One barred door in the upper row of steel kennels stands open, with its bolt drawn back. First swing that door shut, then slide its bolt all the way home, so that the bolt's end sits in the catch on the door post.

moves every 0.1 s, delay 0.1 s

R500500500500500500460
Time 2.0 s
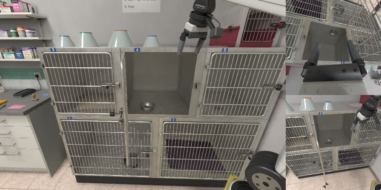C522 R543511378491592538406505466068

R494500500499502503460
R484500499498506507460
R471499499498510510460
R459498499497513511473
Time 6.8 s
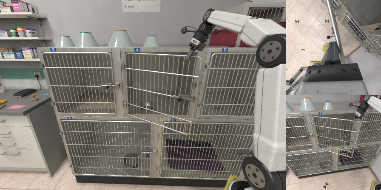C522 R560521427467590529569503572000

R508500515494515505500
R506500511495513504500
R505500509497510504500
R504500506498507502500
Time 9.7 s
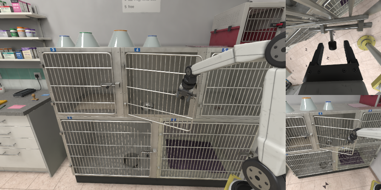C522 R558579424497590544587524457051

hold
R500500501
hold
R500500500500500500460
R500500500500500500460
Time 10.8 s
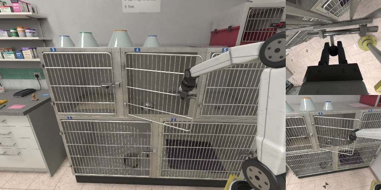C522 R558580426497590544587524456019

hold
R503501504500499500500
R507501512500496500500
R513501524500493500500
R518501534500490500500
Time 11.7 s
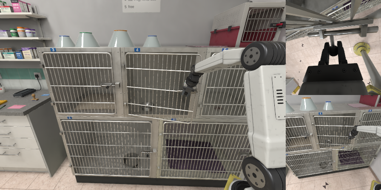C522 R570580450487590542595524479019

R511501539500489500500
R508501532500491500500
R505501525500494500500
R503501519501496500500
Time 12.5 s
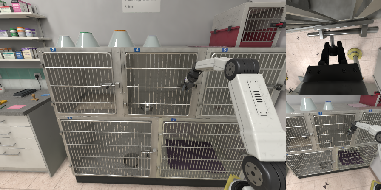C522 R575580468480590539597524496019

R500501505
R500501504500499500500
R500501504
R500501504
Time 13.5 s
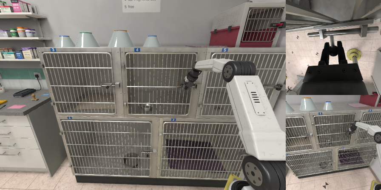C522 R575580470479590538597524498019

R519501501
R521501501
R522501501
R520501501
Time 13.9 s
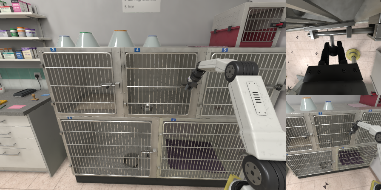C522 R582580470478590538597524498019

R516501501
R512501501
R511501501
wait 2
R512501501
R513501501
R514501501
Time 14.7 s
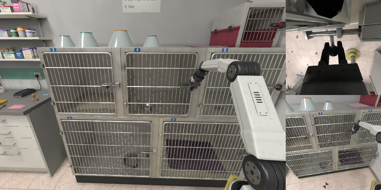C521 R581574472477590538597525499019

R515501501
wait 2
R509501501500502499540
R504500500500502499540
R503498498500501499540
R504494495500501499540
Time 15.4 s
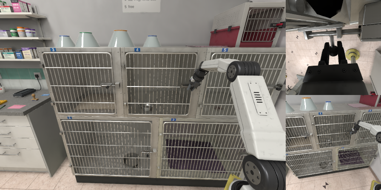C522 R585580470478590538597524498023

R505485487500501499540
R504479480500500500524
R505476473500500500500
R505477469
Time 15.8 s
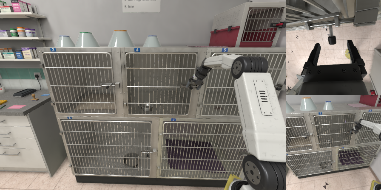C522 R587572462479590539597524498068

R504483471
R502489478
R501495488
hold
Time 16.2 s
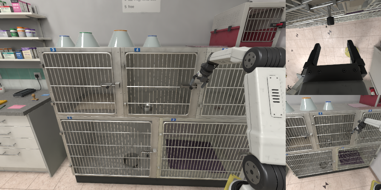C522 R588567453479590539597524498068

hold
hold
hold
hold
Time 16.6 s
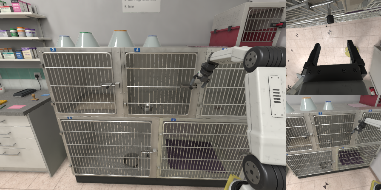C522 R588567452479590538597524498068

hold
hold
hold
hold
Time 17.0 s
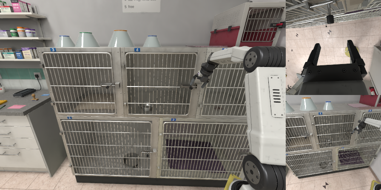C522 R588567452479590538597524498068

done
